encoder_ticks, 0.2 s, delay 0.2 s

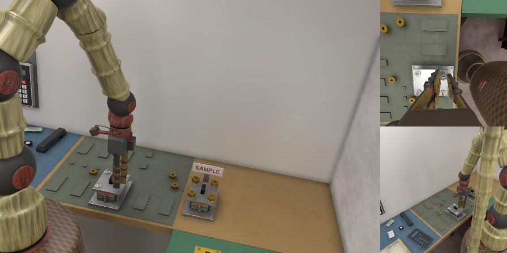R joints 2 -3 37 118 0 28 63, 410 -12 96, 0 0 -100, -91 -42 0, 18. Torso joints 206. Base. Camera -430 -691 883, 78 41 -47, 52 -85 12
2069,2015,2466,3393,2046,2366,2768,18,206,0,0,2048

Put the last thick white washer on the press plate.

2070,2026,2475,3390,2046,2349,2767,15,206,0,0,2048
